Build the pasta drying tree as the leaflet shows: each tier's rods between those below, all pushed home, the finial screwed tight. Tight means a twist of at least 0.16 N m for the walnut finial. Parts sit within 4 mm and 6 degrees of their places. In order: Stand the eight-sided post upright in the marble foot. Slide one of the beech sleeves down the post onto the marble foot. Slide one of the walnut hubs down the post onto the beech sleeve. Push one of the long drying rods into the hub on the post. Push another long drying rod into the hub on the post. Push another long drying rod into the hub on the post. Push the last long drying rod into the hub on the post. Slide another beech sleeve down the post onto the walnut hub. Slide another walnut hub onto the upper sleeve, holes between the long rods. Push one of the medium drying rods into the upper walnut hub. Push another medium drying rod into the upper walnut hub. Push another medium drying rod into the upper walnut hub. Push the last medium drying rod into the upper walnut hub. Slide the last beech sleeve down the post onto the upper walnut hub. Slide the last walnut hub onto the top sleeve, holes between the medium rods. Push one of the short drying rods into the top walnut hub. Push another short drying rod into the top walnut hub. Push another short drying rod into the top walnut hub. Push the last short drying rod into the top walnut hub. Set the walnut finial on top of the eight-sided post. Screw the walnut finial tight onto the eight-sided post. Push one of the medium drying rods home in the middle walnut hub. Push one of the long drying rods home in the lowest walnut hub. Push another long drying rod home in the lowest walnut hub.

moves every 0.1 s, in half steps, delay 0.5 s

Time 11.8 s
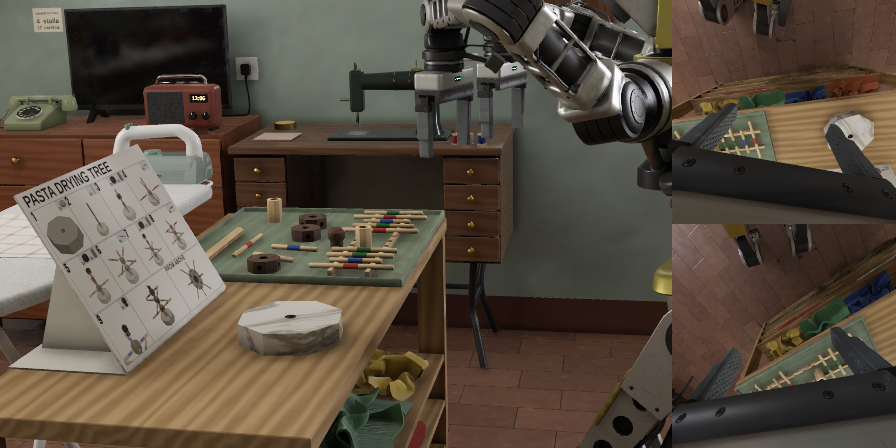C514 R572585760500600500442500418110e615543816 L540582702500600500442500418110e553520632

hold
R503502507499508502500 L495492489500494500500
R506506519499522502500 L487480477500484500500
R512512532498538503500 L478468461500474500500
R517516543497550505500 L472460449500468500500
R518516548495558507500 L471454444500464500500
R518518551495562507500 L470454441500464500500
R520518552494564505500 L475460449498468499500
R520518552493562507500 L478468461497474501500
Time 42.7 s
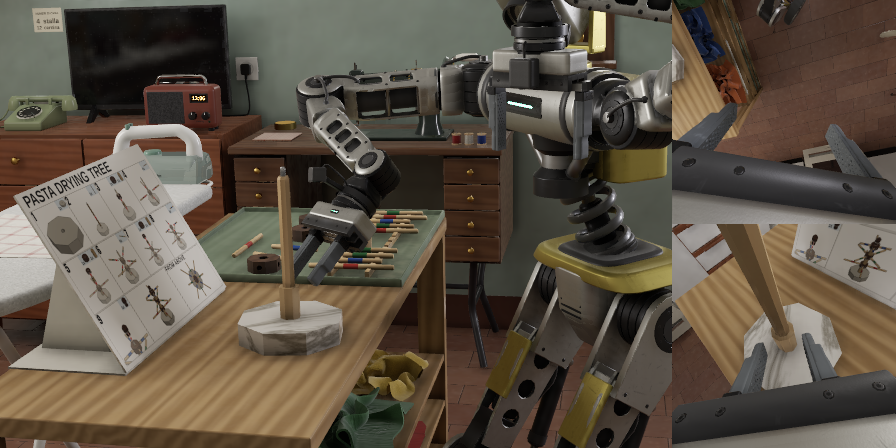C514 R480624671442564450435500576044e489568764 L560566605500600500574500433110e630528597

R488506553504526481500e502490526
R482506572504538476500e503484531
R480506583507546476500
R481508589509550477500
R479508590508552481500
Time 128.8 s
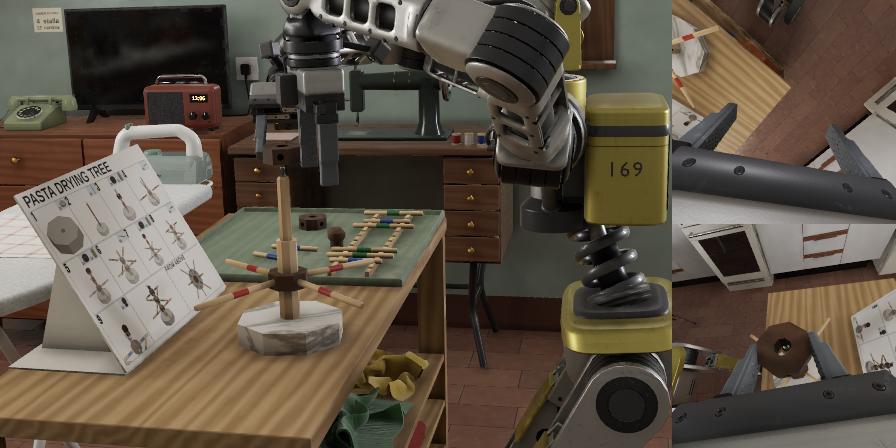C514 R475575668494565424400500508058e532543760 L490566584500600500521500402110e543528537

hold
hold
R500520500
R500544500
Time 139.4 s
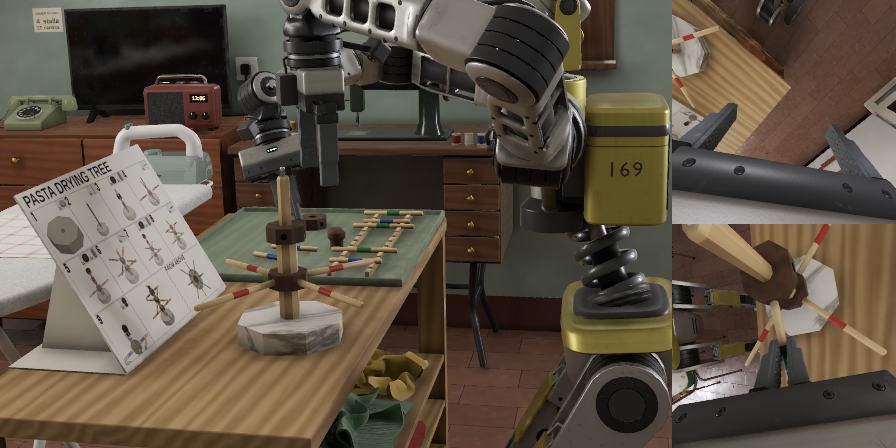C514 R477606687521589460404526507009e523548751 L490566584500600500521500402110e543528537

hold
R499500497
hold
hold
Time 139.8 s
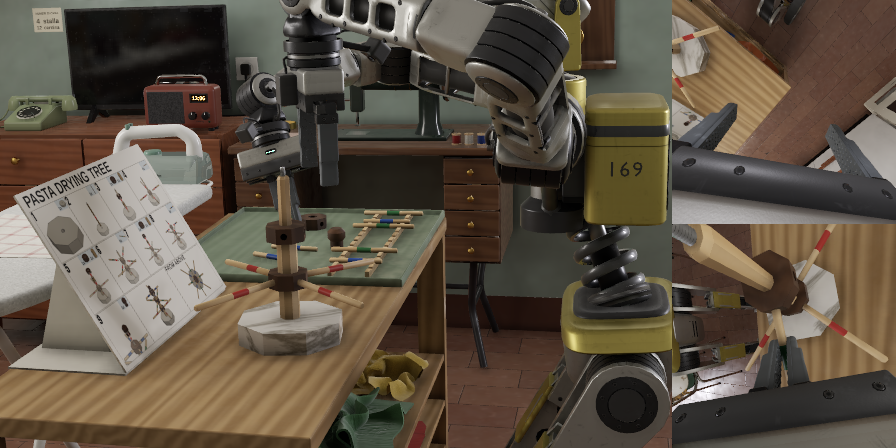C514 R477606684521589460404526507009e522548749 L490566584500600500521500402110e543528537

R500500500500500500515
hold
hold
hold
R499496502
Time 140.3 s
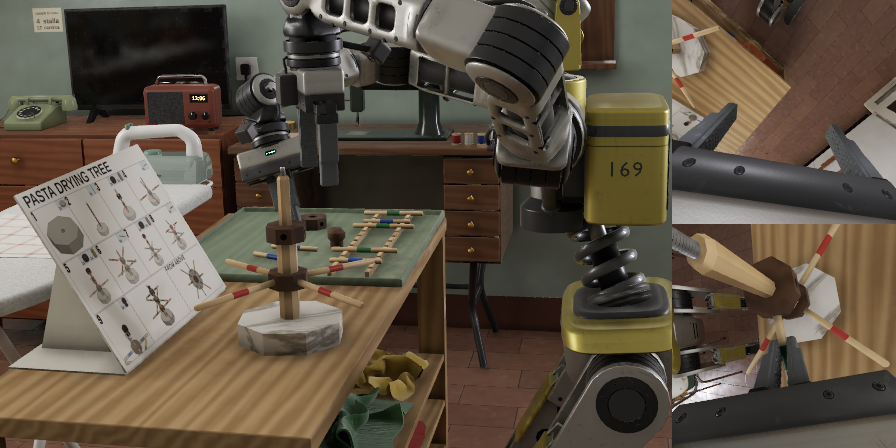C514 R477606683521589460404526507009e522548749 L490566584500600500521500402110e543528537

R497482515
R494466527
R491458535
R491458535
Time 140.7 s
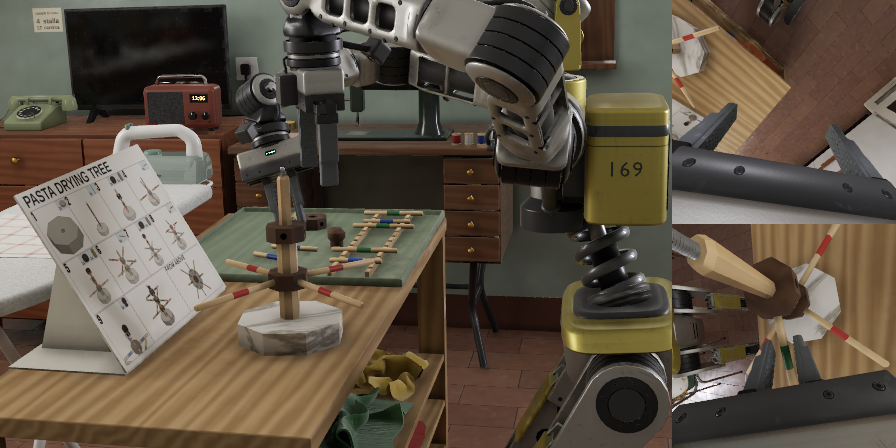C514 R477606683521589460404526507024e522548749 L490566584500600500521500402110e543528537

R495472521
hold
R500500500
hold
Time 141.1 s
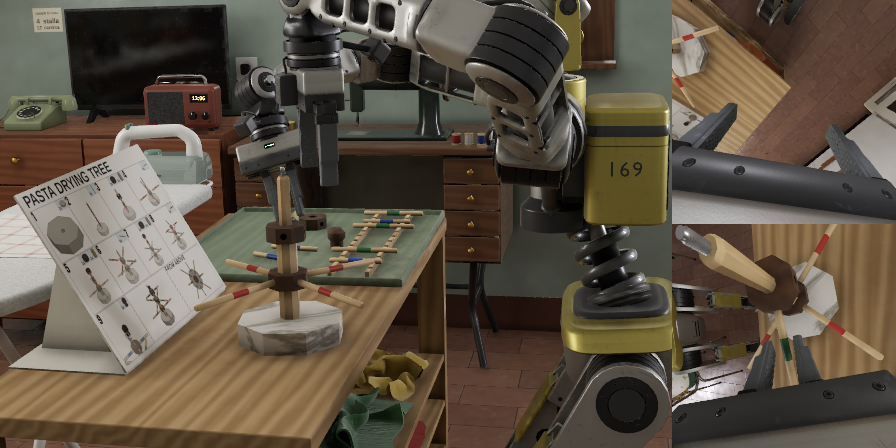C514 R476602686521589460404526507024e523546750 L490566584500600500521500402110e543528537

R501502506503502499500
R507508522507512497500
R516518545512524493500e525488527
R525528570516536491500
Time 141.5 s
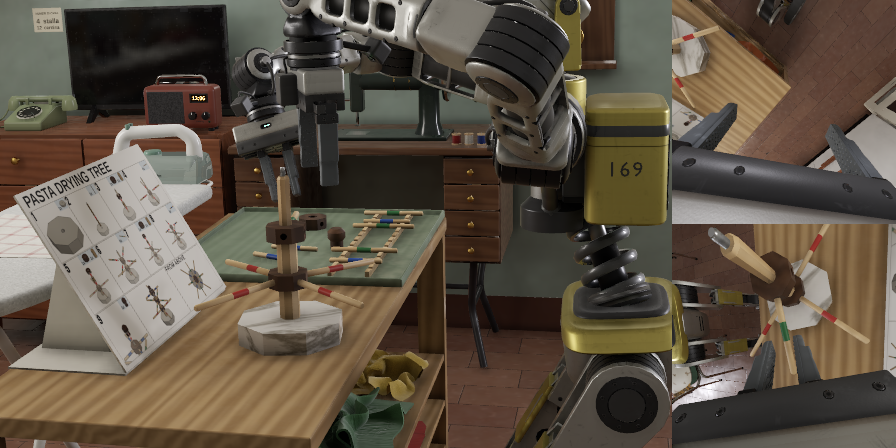C514 R475596690521589460404526507024e524545751 L490566584500600500521500402110e543528537

R529534588520544489500
R533536597522550489500
R535538601524554490500
R535538601523556491500e559496545
R536538603523554491505e558496540
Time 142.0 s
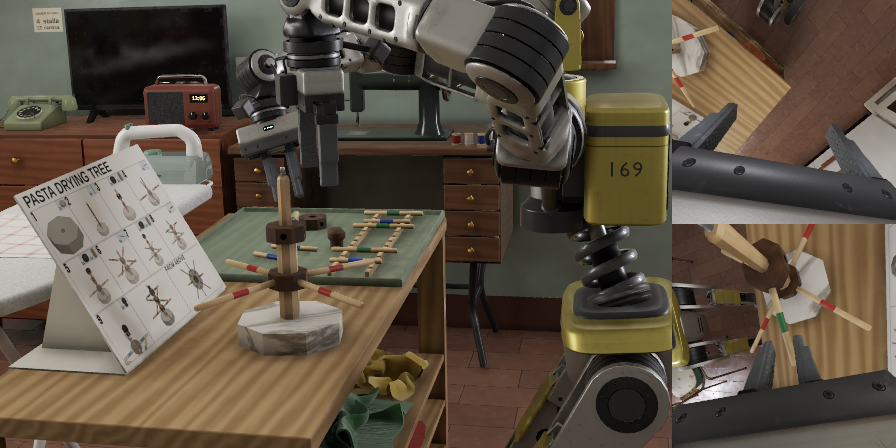C514 R477599697519591464406528521024e529543757 L490566584500600500521500402110e543528537

R535538601522554493500
R535538601521556495500e561520539
R535538601519556496500e562528537
R536538603519556496500e563538536
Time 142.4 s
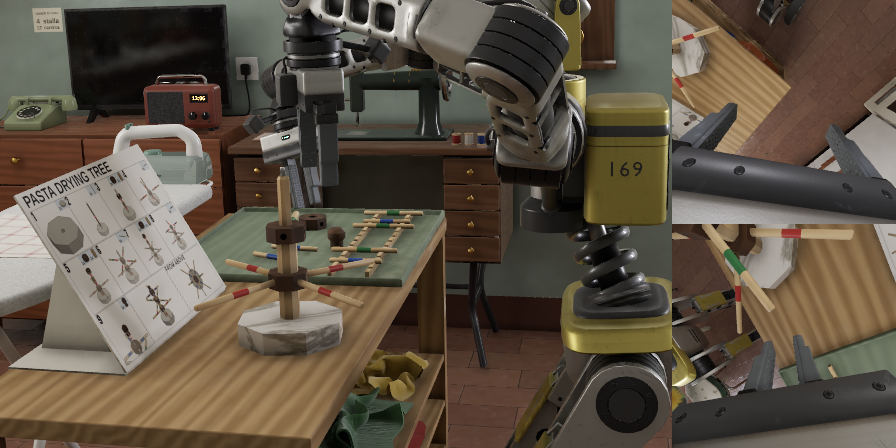C514 R483606715515595471421529554024e538543765 L490566584500600500521500402110e543528537

R534538603520556499500e563538531
R535538601519556501500e562540526
R533536597517554504500
R531534589515552503500
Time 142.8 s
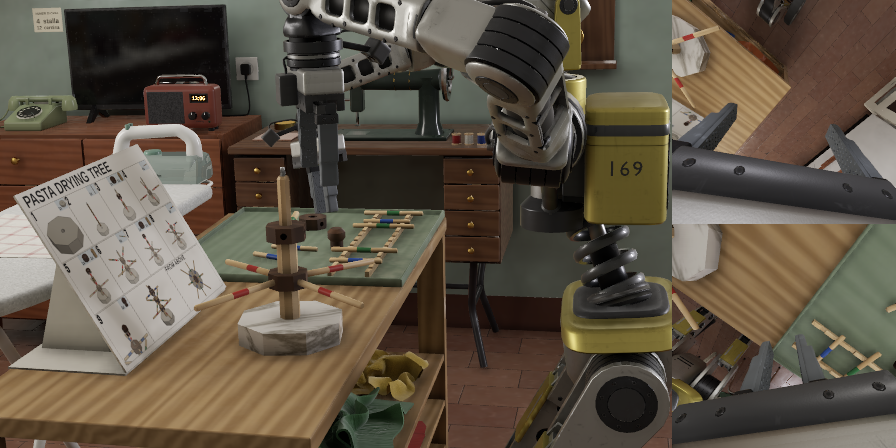C514 R492615740509598482456520588029e554546776 L490566584500600500521500402110e543528537

R525526570512540503500
R517518550508528503500
R508508527504514501500
R503502509
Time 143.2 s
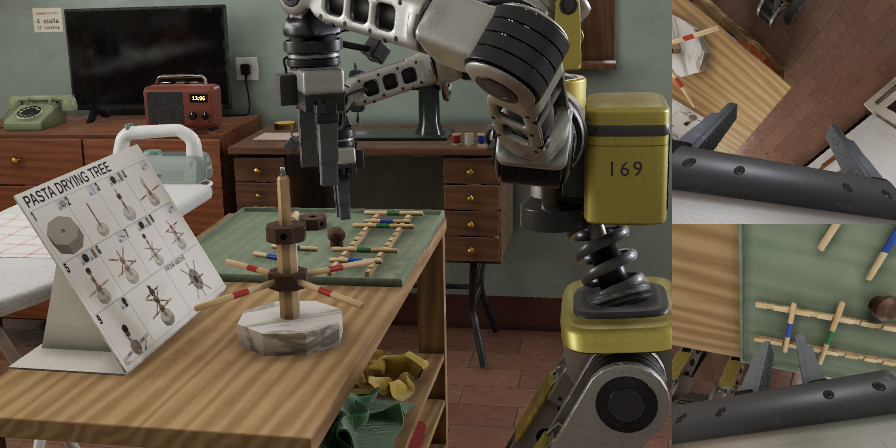C514 R499623762504600493496507600029e568554781 L490566584500600500521500402110e543528537

R500500500502500501500
hold
R500500500500500500500
R500504500
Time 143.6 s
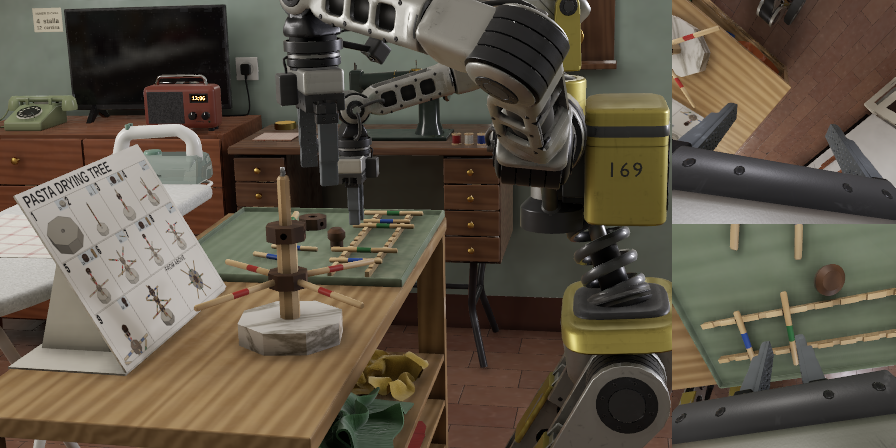C514 R504628774500600499521501598029e574557783 L490566584500600500521500402110e543528537

R500524500
R500546500
R500556500
R498556499
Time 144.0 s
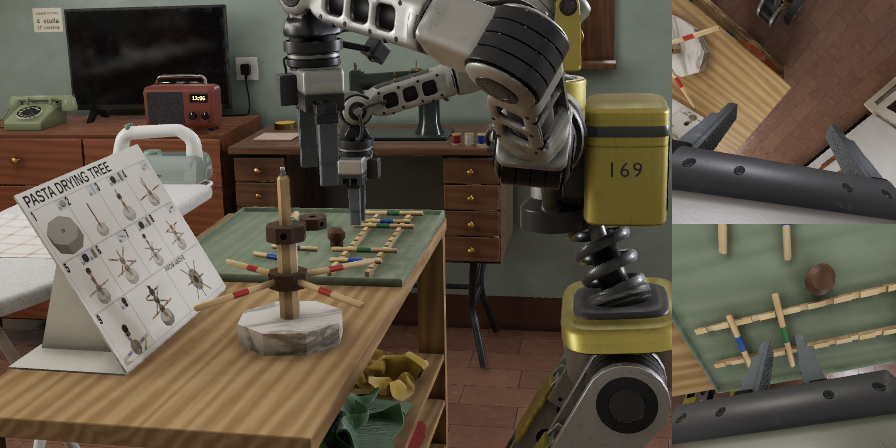C514 R504628776500600500523500597029e574557783 L490566584500600500521500402110e543528537

R498546499
R500534500
R500518500
hold
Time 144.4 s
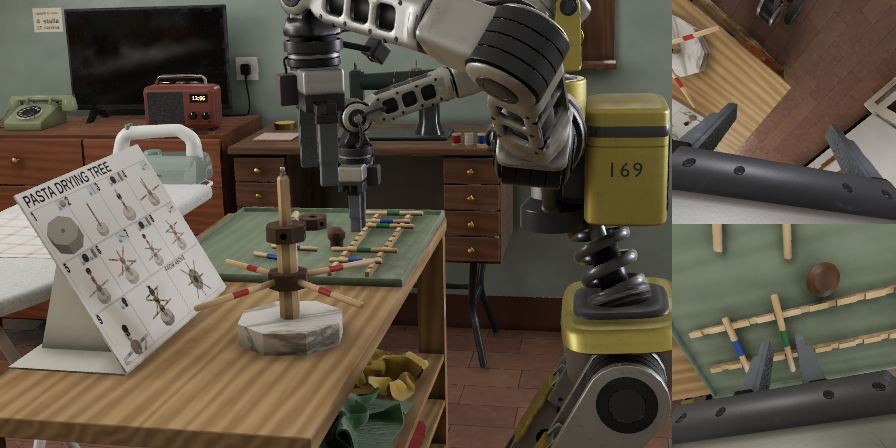C514 R504633776500600500523500597029e573558783 L490566584500600500521500402110e543528537

hold
R500498500500500500471
hold
hold
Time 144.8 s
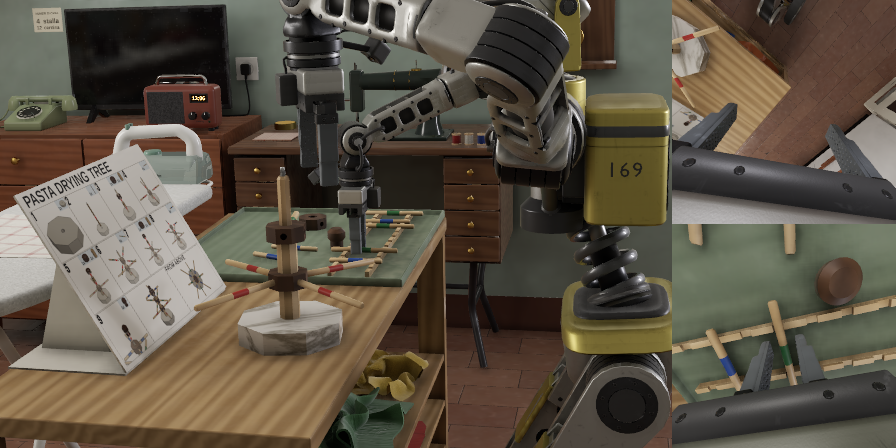C514 R504643775500600500523500597029e570560782 L490566584500600500521500402110e543528537

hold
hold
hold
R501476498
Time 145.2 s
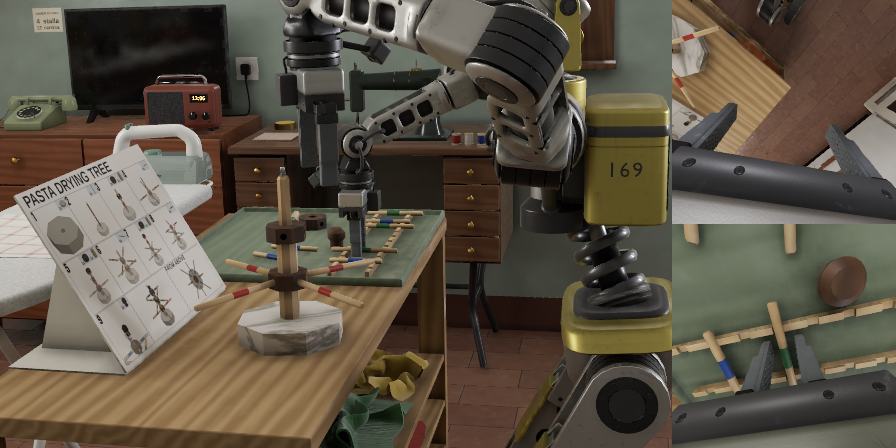C514 R504644775500600500523500597009e570560782 L490566584500600500521500402110e543528537

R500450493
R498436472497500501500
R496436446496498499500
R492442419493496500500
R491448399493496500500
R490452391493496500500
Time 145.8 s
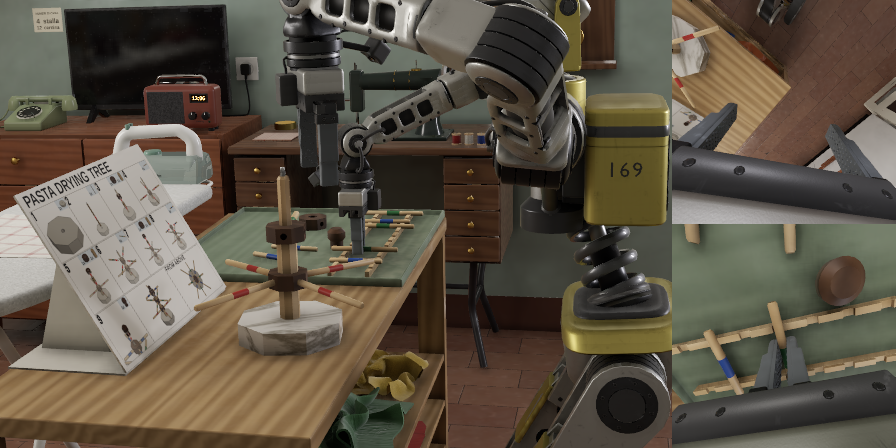C514 R504642775500600500523500597009e570560782 L490566584500600500521500402110e543528537

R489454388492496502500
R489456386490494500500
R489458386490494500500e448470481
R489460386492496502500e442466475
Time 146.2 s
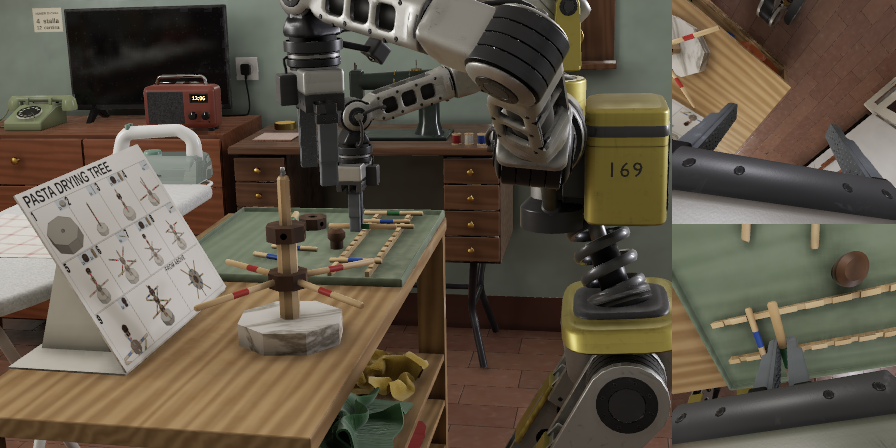C514 R503629765500600497522503598009e572557782 L490566584500600500521500402110e543528537

R490462384492496502500e440470471
R490466384490496500500e436474466
R490468384490496500500e433474459
R490470384492494502500e432474451
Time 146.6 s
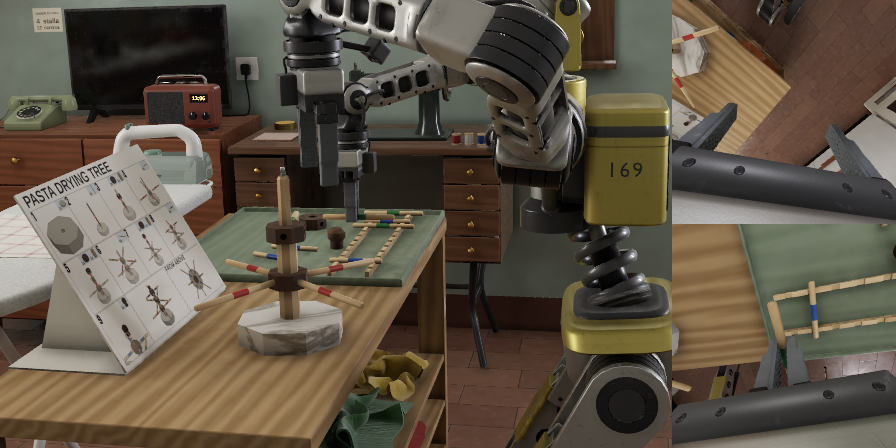C514 R501619741499600492518508598009e564553780 L490566584500600500521500402110e543528537

R489472381492494502500e434474448
R489472381492496502500e434476440
R488474383492496502500e438478435
R489476388492496502500e443482432
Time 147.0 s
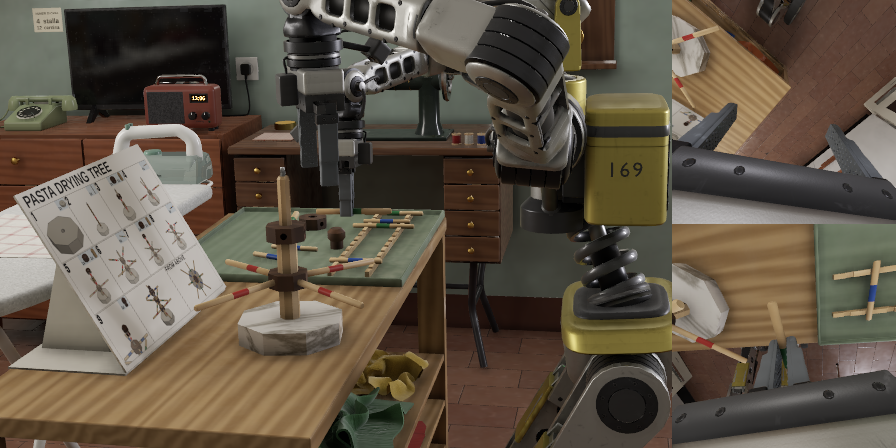C514 R498610713499599485515515598009e547545772 L490566584500600500521500402110e543527537

R489478396492496502500e450486432
R493484415493496503500
R495492441494498501500
R496496471
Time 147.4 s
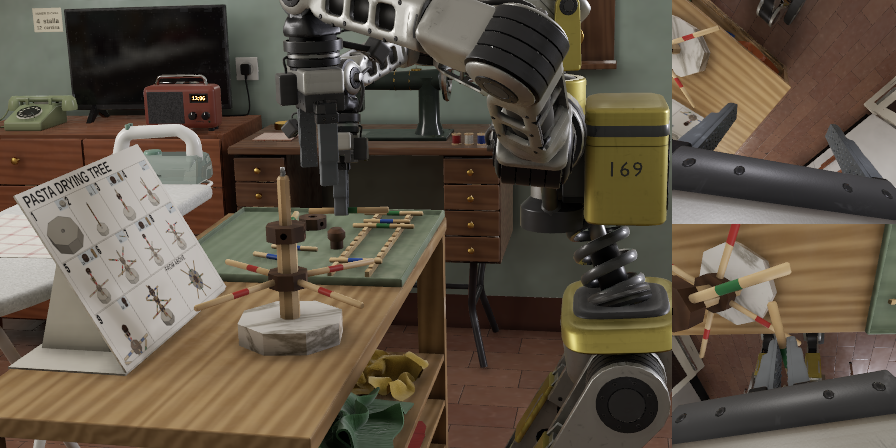C514 R496604688499598480511520597009e532540758 L490566584500600500521500402110e543528537

R498498492
R500498500499500502500
hold
R502502501
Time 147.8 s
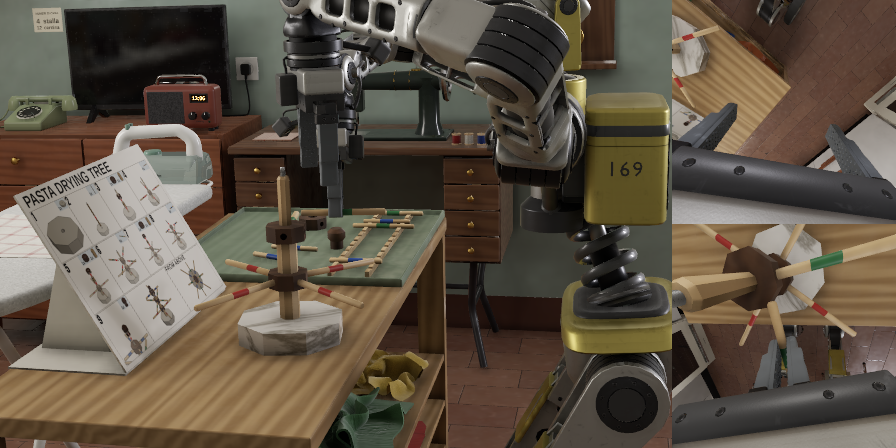C514 R494600669498597476508524597009e525537748 L490566584500600500521500402110e543528537

R504504501
R506508499
R507508500
R507510500
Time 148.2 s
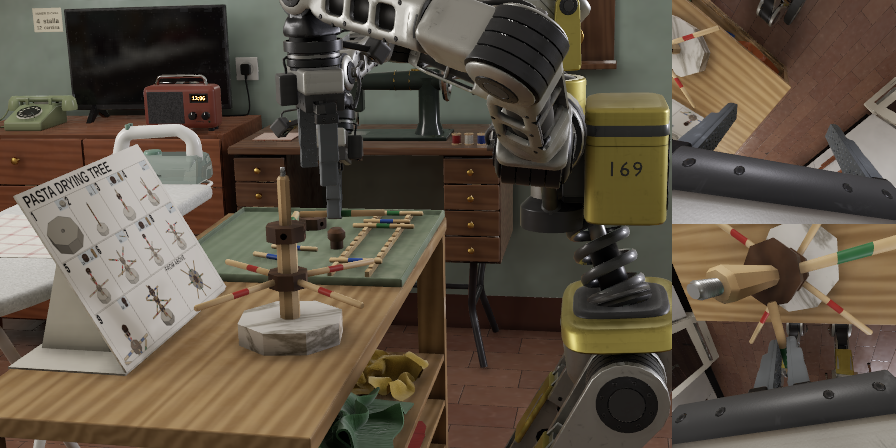C514 R494599665498597474508526596009e523537745 L490566584500600500521500402110e543528537

R507510500
R507510500
R506510499
R501510498
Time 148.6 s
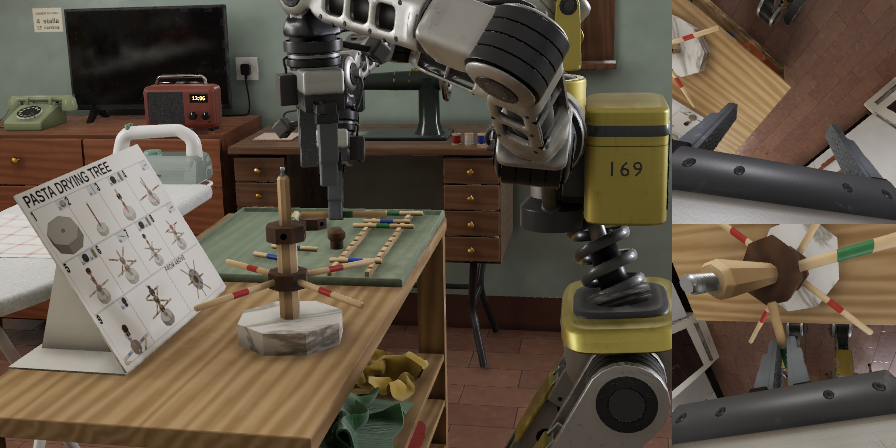C514 R495600665498597474508526596009e523537746 L490566584500600500521500402110e543528537

R501510498
R500512500
R500510500
R496508502
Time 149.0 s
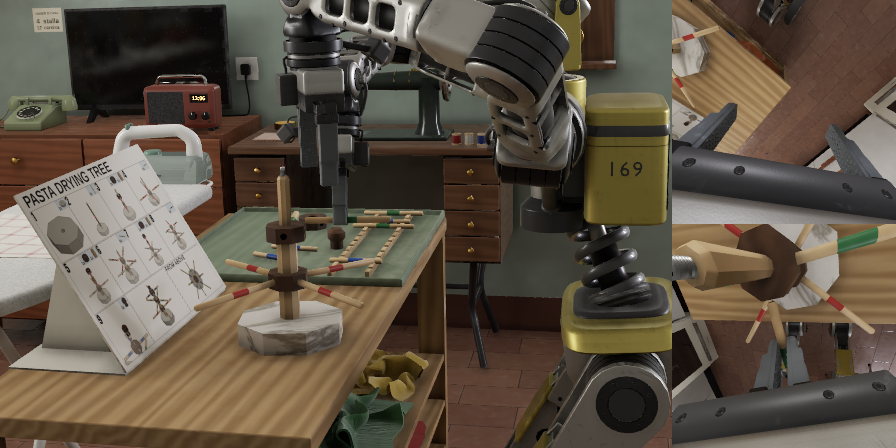C514 R496602665498597474508526596009e523538746 L490566584500600500521500402110e543528537

R492504502
R487502501
R488502499
R490504500
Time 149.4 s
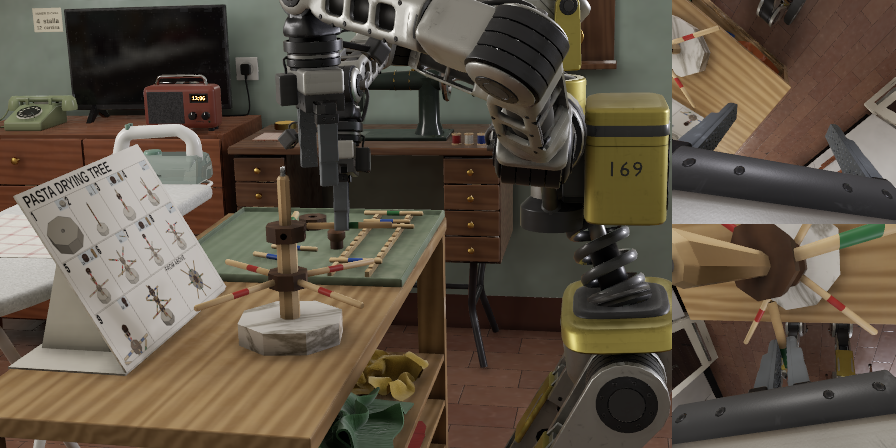C514 R497604665498597474508526596009e523539746 L490566584500600500521500402110e543528537

R489502502
R487500501
R487500501
R489500502
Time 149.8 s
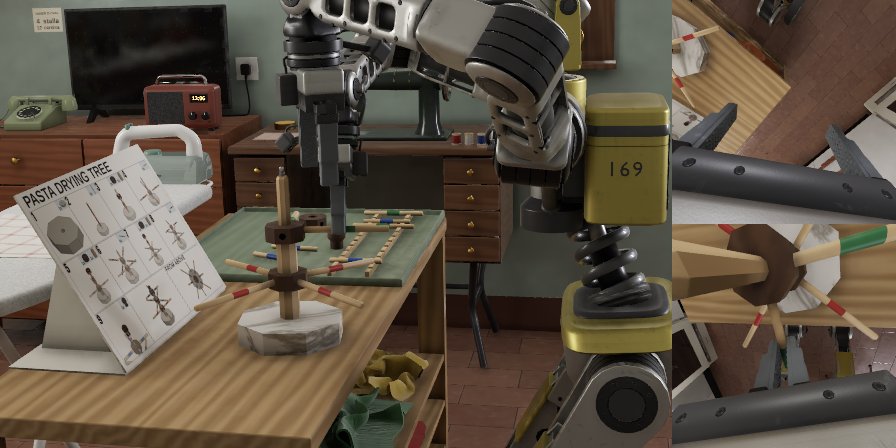C514 R495606665498597474508526596009e522540746 L490566584500600500521500402110e543528537

R492500502
hold
hold
hold
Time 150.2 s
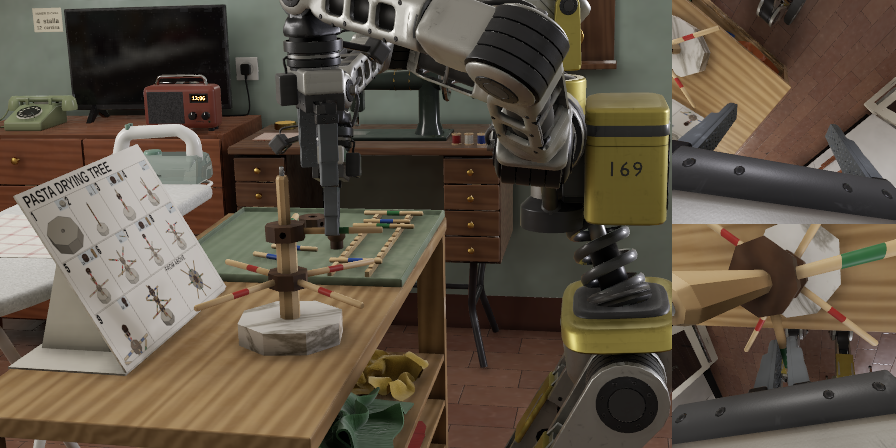C514 R492606665498597474508526596009e521541745 L490566584500600500521500402110e543528537

R500500500500500500515
hold
hold
hold
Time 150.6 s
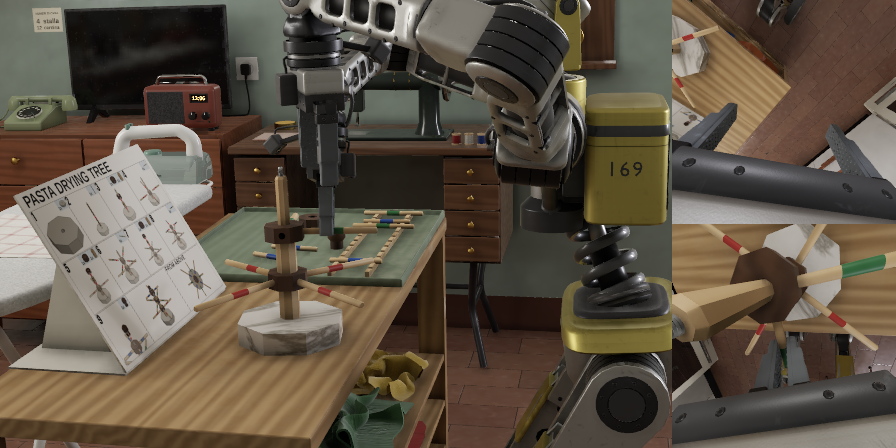C514 R491606665498597474508526596009e521541745 L490566584500600500521500402110e543528537

R503490502
R510472507
R515456510
R518452512
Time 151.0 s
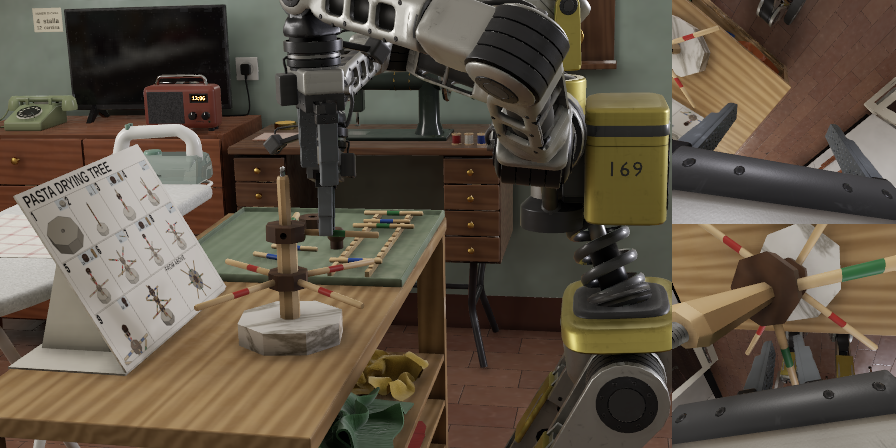C514 R491606665498597474508526596024e521541745 L490566584500600500521500402110e543528537

R513462509
R508482503
hold
R500500500
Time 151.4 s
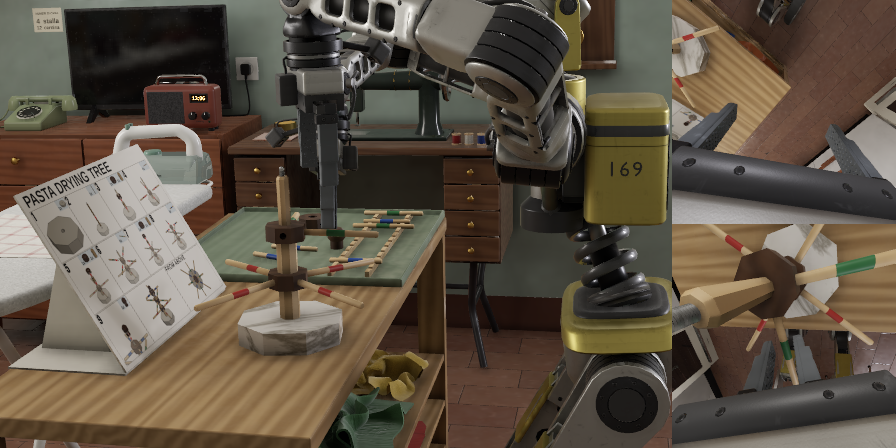C514 R492602666498597474508526596024e522540746 L490566584500600500521500402110e543528537

hold
R501504516
R504510539503502499500
R509516569
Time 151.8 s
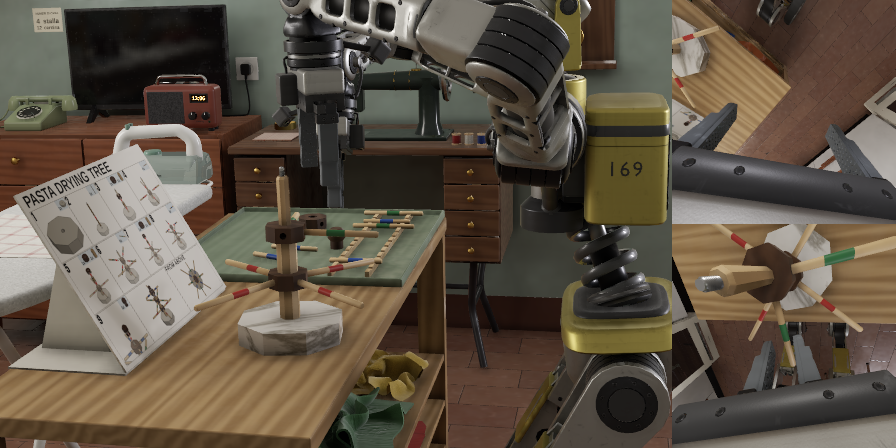C514 R495596668498597474508526596024e525536748 L490566584500600500521500402110e543528537

R514520597506502499500e551512567
R516524615506502499500e566516574
R515524619506504499500
R517526621507504497500
R517526621507502497500
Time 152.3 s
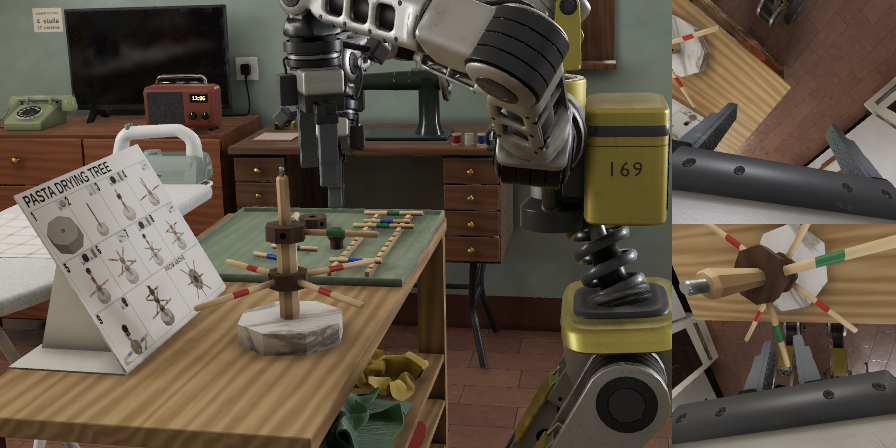C514 R495597672498597475509525596024e527537751 L490566584500600500521500402110e543528537

R517526621507502497500
R516526622508504498500
R516526622507504500500e578526534
R516526622507504500500e576524528
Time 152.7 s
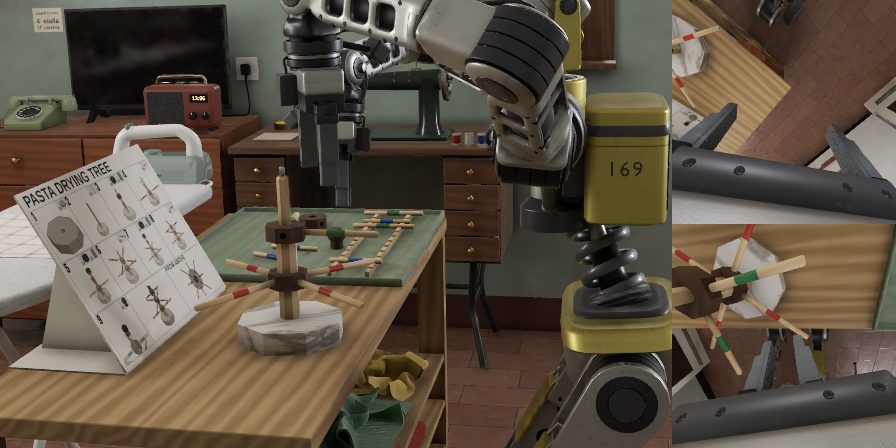C514 R498601694498597478511522597024e540541766 L490566584500600500521500402110e543528537

R516526622508504498505e566528521
R515526619507504497500e562524516
R515526619506502499500
R516524622507502500500
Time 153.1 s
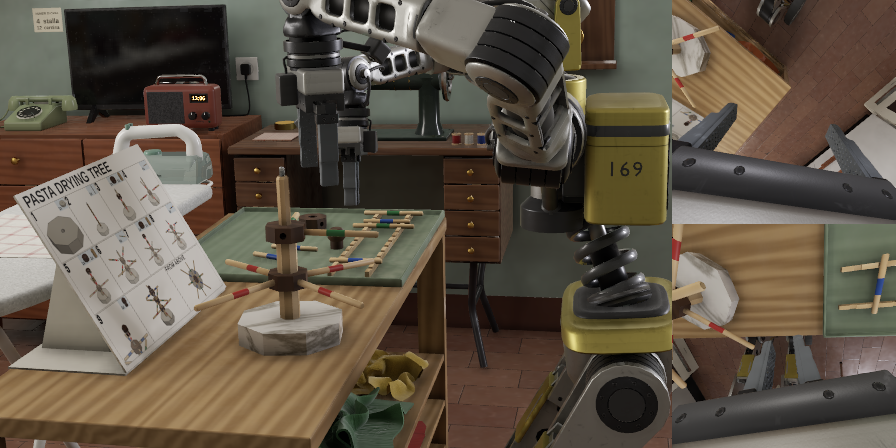C514 R502607720499598482513518598024e557549777 L490566584500600500521500402110e543528537

R516526622508504498500
R516526622508504498500
R516524622507504500500
R517524621507504500500
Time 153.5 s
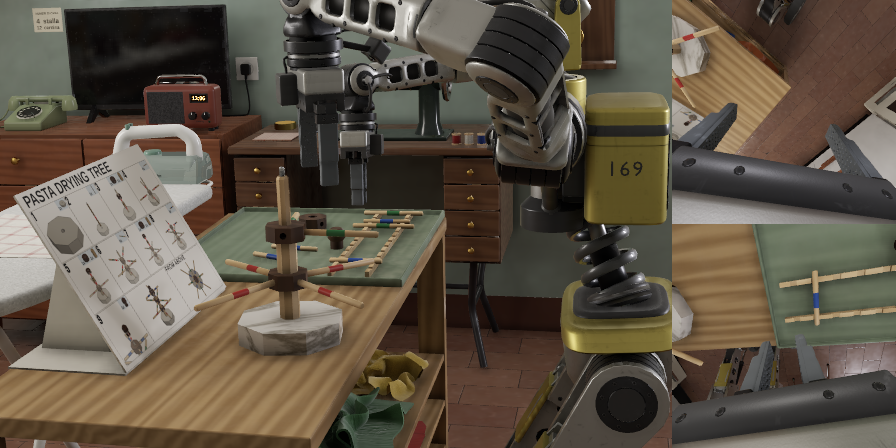C514 R505613746499599487516513598029e572554782 L490566584500600500521500402110e543528537

R514526621507504500500
R514526621507504500500
R513524618507504500500e481496499
R514524614507502500500e471492500
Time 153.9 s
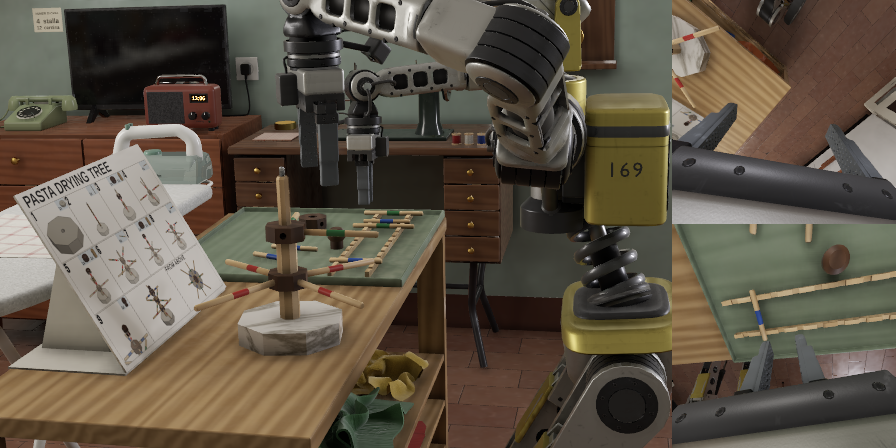C514 R508618772499600491518509598029e581559783 L490566584500600500521500402110e543528537

R510520599507502500500
R507516575506502499500
R503508546
R499502519
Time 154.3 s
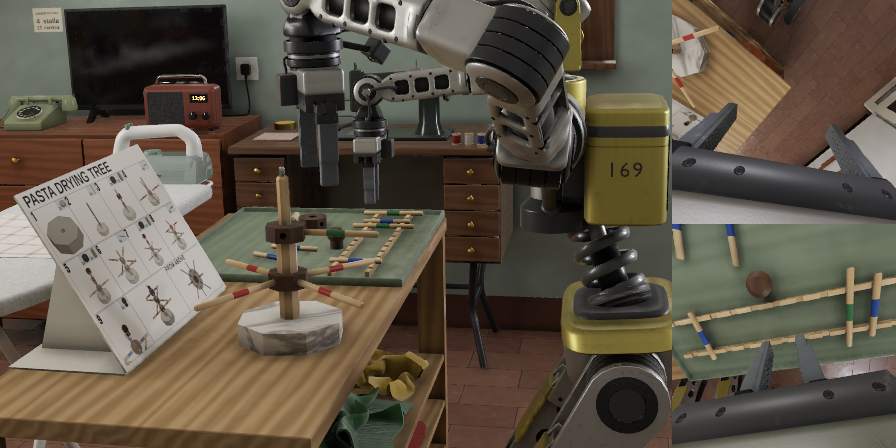C514 R512624799499600495521505598029e582561784 L490566584500600500521500402110e543528537

hold
hold
hold
hold
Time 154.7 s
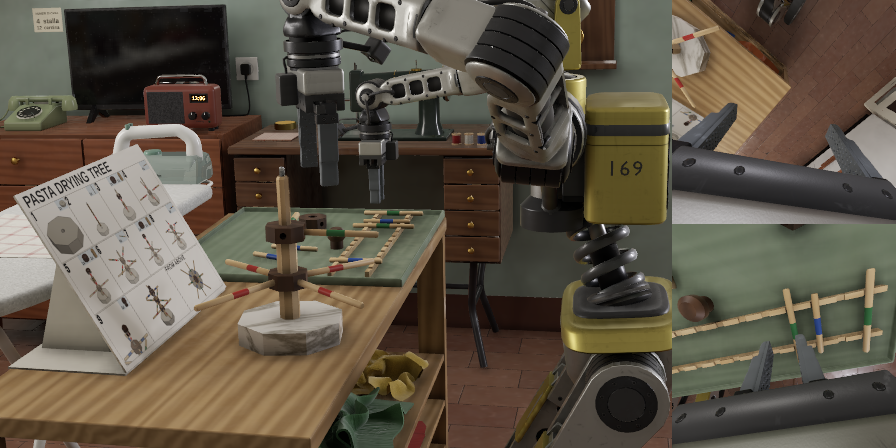C514 R515628819500600499523501597029e576560783 L490566584500600500521500402110e543528537

R500524500
R500548500
R500558500
R498554499502502501500
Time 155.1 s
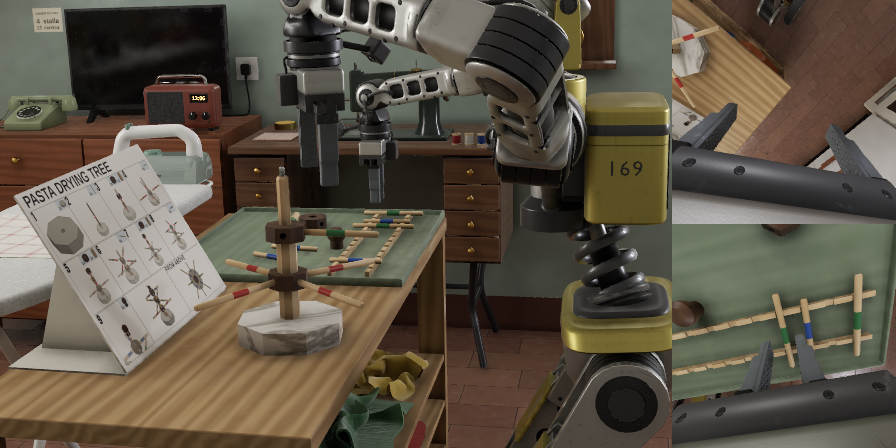C514 R515628822500600500523500597029e574560783 L490566584500600500521500402110e543528537

R498546499
R500534500
R500518500
hold
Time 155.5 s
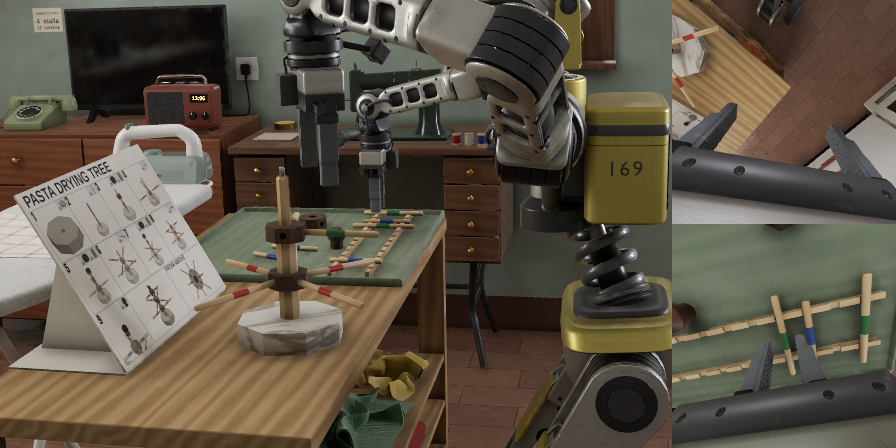C514 R515637822500600499523500597029e573562783 L490566584500600500521500402110e543528537

hold
R500498500500500500471
hold
hold
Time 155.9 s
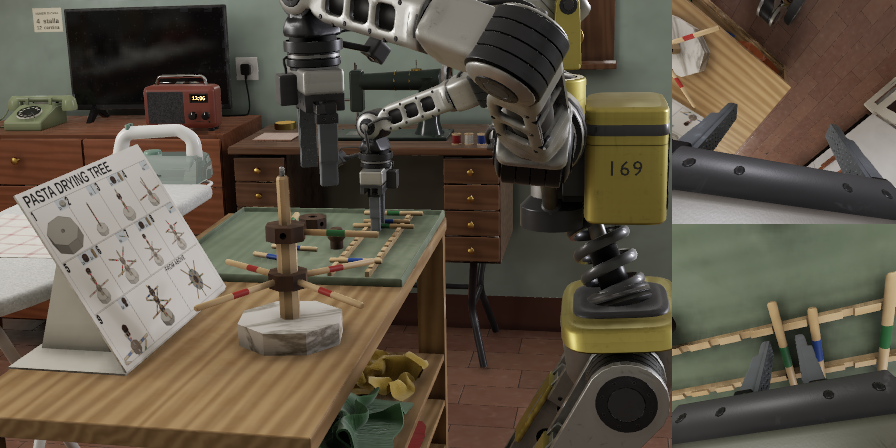C514 R515644822500600500524500597029e571564783 L490566584500600500521500402110e543528537

hold
hold
hold
R499472497
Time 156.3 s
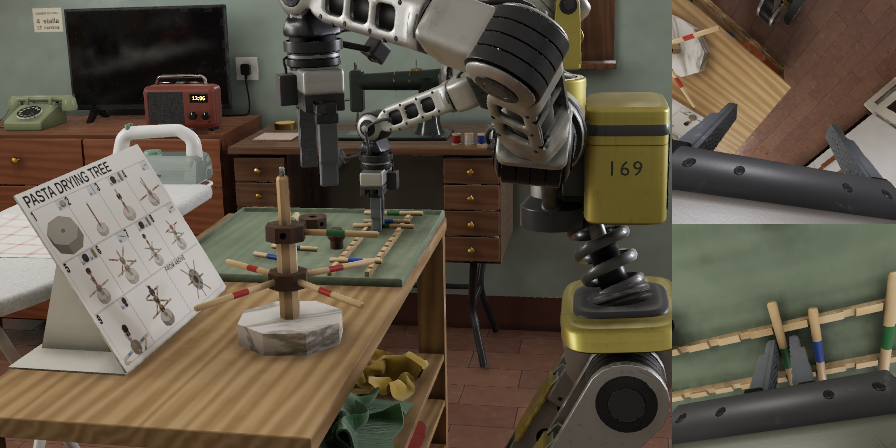C514 R515644822500600500524500597009e571565783 L490566584500600500521500402110e543528537

R500444490500502500500
R498428464498508499500
R498426436499514497500
R498430411499520494500
R497434394499526494500
R498436387499528494500
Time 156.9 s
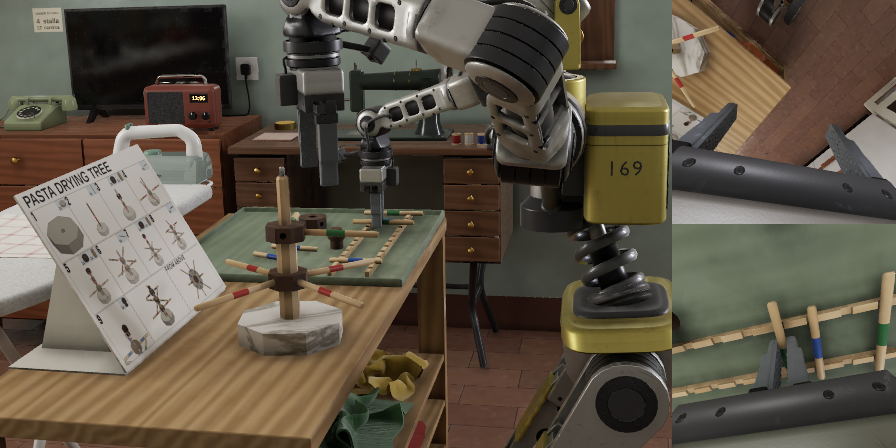C514 R515638821500600500524500597009e573563783 L490566584500600500521500402110e543528537

R499436385499526494500
R499438385500526493500
R497438384498528492500e482478498
R495438383499528494500e475472497
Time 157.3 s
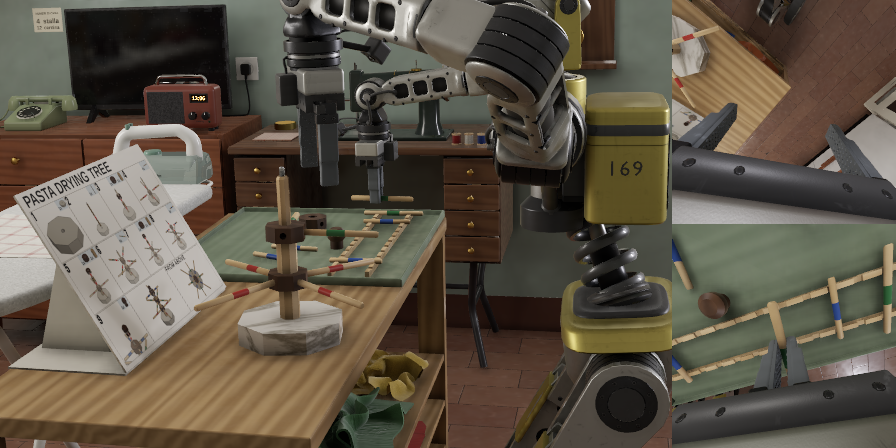C514 R514625806502600500535499594009e581561783 L490566584500600500521500402110e543527537

R495440383499526494500e465468495
R494446382500526493500
R490452379500528493500
R485460373500528493500
